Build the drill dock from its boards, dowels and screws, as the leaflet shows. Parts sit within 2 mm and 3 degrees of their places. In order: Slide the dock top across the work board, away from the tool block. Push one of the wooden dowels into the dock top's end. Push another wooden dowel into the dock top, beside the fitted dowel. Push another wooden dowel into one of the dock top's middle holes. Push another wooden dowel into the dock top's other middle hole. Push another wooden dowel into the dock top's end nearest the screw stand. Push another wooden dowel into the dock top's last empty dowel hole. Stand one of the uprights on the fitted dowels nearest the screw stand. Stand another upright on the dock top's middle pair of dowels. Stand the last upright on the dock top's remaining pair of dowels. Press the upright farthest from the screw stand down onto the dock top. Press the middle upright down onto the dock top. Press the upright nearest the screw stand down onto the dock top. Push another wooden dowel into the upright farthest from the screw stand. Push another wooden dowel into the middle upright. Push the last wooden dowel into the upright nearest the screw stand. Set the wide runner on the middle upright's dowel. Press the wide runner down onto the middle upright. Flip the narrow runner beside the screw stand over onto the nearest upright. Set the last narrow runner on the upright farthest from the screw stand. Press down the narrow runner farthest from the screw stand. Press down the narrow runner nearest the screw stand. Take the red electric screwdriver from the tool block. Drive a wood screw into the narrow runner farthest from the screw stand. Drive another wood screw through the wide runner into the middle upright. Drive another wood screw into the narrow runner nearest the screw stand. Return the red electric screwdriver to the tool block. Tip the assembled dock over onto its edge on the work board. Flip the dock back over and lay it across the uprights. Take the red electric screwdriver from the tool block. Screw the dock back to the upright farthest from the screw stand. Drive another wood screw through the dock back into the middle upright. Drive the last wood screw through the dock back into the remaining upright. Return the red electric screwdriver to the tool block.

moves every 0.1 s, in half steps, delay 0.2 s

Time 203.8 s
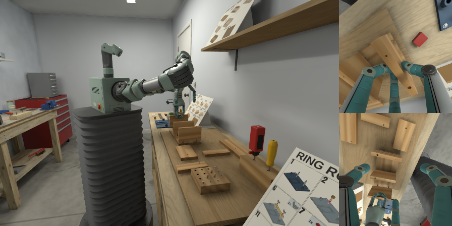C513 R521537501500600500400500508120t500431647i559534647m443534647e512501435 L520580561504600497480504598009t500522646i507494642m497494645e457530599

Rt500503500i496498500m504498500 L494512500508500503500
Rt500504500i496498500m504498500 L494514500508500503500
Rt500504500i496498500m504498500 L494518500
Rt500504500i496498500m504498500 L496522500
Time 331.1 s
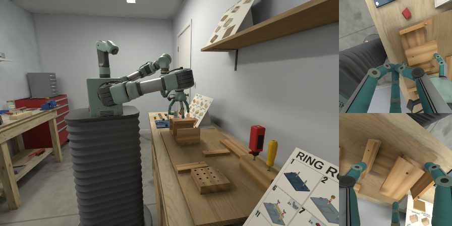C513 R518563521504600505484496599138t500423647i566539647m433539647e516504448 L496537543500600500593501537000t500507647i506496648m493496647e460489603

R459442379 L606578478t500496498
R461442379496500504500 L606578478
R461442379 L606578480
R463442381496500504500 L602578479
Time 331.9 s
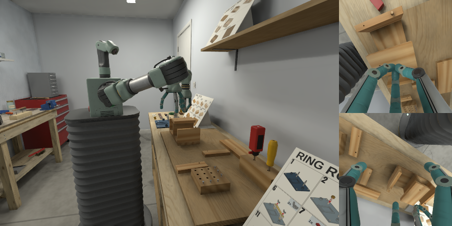C513 R507545482501600502484498599138t500423647i566539647m433539647e503495411 L530563536499600500593501537000t500507647i506496647m493496647e476505580

R481478459 L504506500
L498500502
hold
Lt500497498
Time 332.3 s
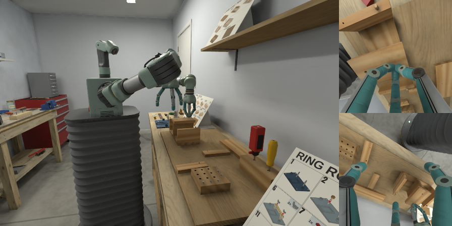C513 R502539468501600501484499599138t500423647i566539647m433539647e495495400 L536570534500600500593500537000t500507647i506496647m493496647e478510575

hold
hold
hold
hold
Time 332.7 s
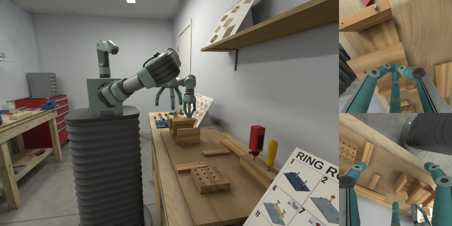C513 R502538468500600500484500599138t500423647i566539647m433539647e494495400 L536570534500600500593500537000t500507646i506496647m493496646e478510575

R498496504 L496496502
L496496502
hold
hold
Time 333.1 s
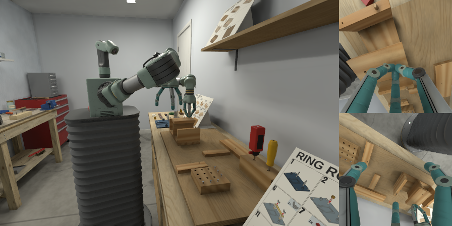C513 R502538467500600500484500599138t500423647i566539647m433539647e494495400 L536570534500600500593500537000t500507646i506496647m493496646e478510575

hold
L496504504
L496512506
L495522508
L496528506
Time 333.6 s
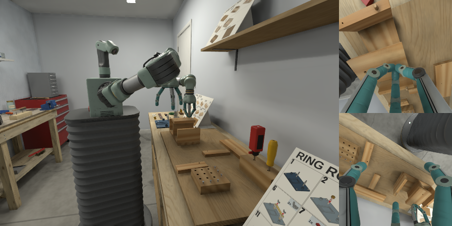C513 R502538468500600500484500599138t500423647i566539647m433539647e494494400 L536570534500600500593500537000t500507646i506496647m493496646e478510575

L498532504
L496534502
L498544502t500489494i486508492m513507492
L498550502t500473481i468518471m531518472
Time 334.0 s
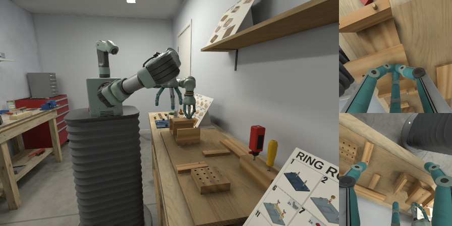C513 R502538468500600500484500599138t500423647i566539647m433539647e494494400 L536573535501600500593500537000t500507646i506496646m493496646e478512576

Lt500461466i457524446m542524448
L498542500t500463469i459524450m540523453
Lt500467474i462524458m537521460
Lt500468475i463523460m537521462
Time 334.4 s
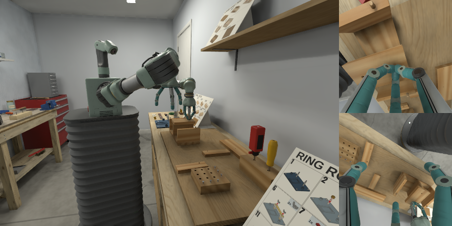C513 R501538468501600500484500599138t500423647i566539647m433539647e494495400 L536576535502600500593499537000t500504645i504496645m494497645e478514576

Li462524458m537521460
Lt500466474i461525457m538522459
Lt500466473i461525456m538522458
Lt500465472i460525455m539522457
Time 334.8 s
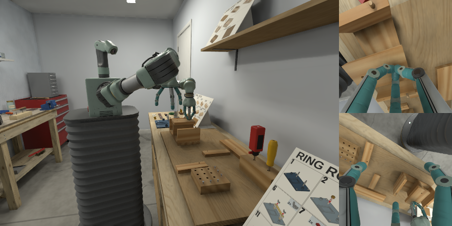C513 R501538468501600500484500599138t500423647i566539647m433539647e494495400 L536576535502600500593499537000t500504645i504496645m494497645e478514576

Lt500465471i460526453m539523455
L494540500t500465470i460526452m539523454
L494542500t500464469i459526450m540523453
Lm540523452
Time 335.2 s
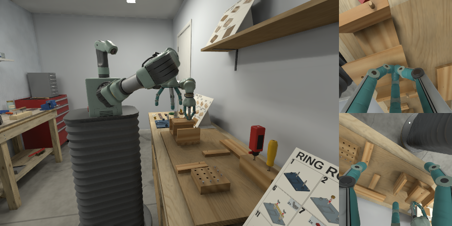C513 R501538468500600500484500599138t500423647i566539647m433539647e494495400 L536576535502600500593498537000t500504645i503495645m494496645e478514575

Lt500463468i458527448m541524451
Lt500463467i458527447m541524449
Lt500462466i458527445m541524448
Lt500462465i457527444m542524447
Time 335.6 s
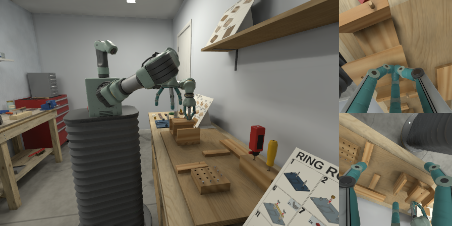C513 R501538468501600500484500599138t500423647i566539647m433539647e494495400 L536576535502600500593498537000t500504645i503495645m494496645e478514576

Li457528443m542524446
Rt500503500i498498500m501499500 L494540500
R505512492t500511500i491494500m509495500 L494526500500500502500
R511532481500498500500t500512500i490494500m510494500 L494506500
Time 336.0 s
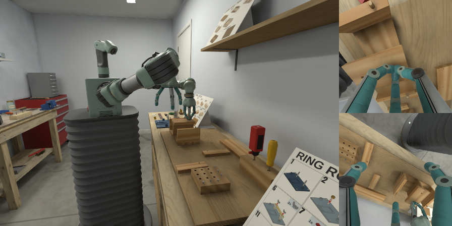C513 R501538468501600500484500599138t500423647i566539647m433539647e494495400 L536576535502600500593498537000t500504645i503495645m494496645e478514576

R521562459500496500500t500509500i490494500m509494500 L496482500500500500500
R526586442t500505500i490494500m509495500 L496460500t500461464m542524445
R527602428500494500500t500504500i490494500m509494500 L494454500i457527442
R526608424t500505500i490494500m509495500e457566435
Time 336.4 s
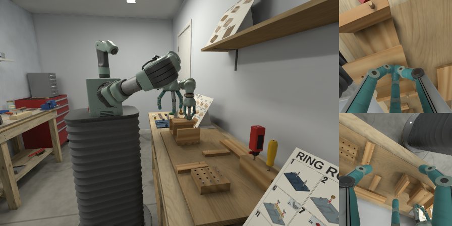C513 R504544464500600500483500599112t500436647i555531647m444532647e493498397 L537576535501600500593499537000t500504645i503495645m494497645e478514576

R528610422498494500500t500507500i490494500m509495500
R532612424498494500500t500508500i496498500m509495500 L494492504i457528441
R534614424498494500500t500508500i496498500m504498500
R536614422t500508500m503498500
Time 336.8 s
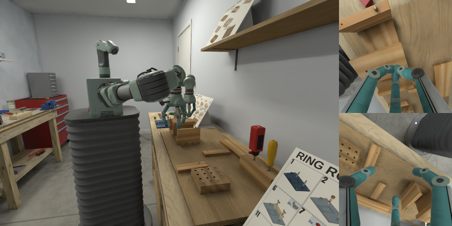C513 R509562451500600500480500598090t500443647i543524647m455526647e487508387 L536570535502600500593498537000t500504645i503495645m494497645e477510576

R534614422500496498500t500499500i496498500m504498500 Lt500462465i458527443m541524447
R532612422500494498500t500514498i477487494m523487494 Lt500467471i461525453m538521456
R527598432t500504500i499500500m501500500 Lt500471478i465522463m533518466
R522578443i505503501 Lt500477483i470518472m528515474
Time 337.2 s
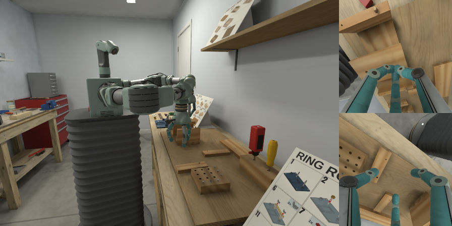C513 R515581439499600500477500597078t500449647i539522647m461522647e479518380 L536570535502600500593498537000t500504645i503495645m494497645e477510576

R513548465m489506502 Lt500483488i476515480m522511482
R505524482 Lt500489492i484510488m515507489
Ri502501500 Lt500495496i491505494m507503495
Lt500500499i498501499m500499500
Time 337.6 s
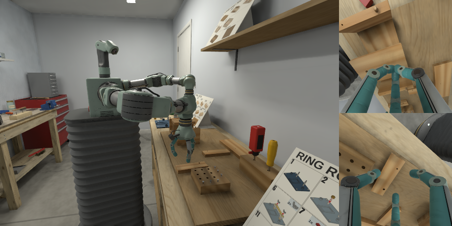C513 R518593430500600500475500597074t500454647i538522647m461523647e475523376 L536570535502600500593498537000t500505645i503495646m493496645e477510577

Lt500500499
hold
R498504502 Lt500503501i501499501m499499501
R496524500
R496542500
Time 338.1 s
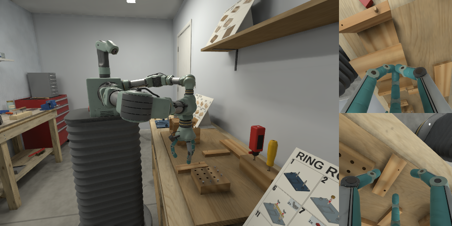C513 R519594430500600500476500597076t500454647i540523647m460523647e474523376 L536570535502600500593498537001t500507645i505494646m491495646e477510577

R496550500 Li500501500m501500500
R496546500 Lt500499500m502501500
R496540500 Lt500498500i499502500
R496532502 Lt500490493i484510488m515508489
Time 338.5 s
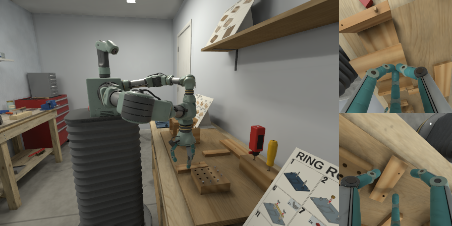C513 R519600430500600500476500597076t500454647i540523647m460523647e475524377 L536570535502600500593498537003t500510646i506494647m490495647e477510577

R496520502 Lt500501500i499501499m501500500
R498508502500500500500 Lt500499501m502500501
Lt500500502i500500501m501499502
Lt500498500m503501500
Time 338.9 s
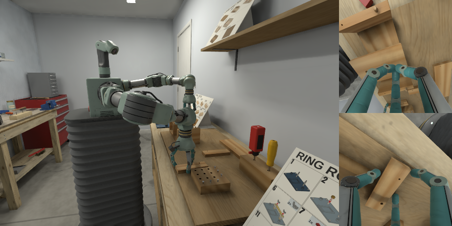C513 R518606430500600500476500597076t500454647i540523647m460523647e476525377 L536570535502600500593498537000t500508645i505495646m492496646e477510577

Lt500494496i491505494m510505494
Rt500503500i498499500m502499500 Lt500482488i476514480m524513480
Rt500505500i496497500m504497500 Lt500492494i486508488m515508488
Rt500505500i496497500m504497500 Lt500517501i511494499m490494499
Rt500505500i495497500m505497500 Lt500533502i532482501m469481501
Rt500506500i495498500m505498500 Lt500538502i535479502m465479502
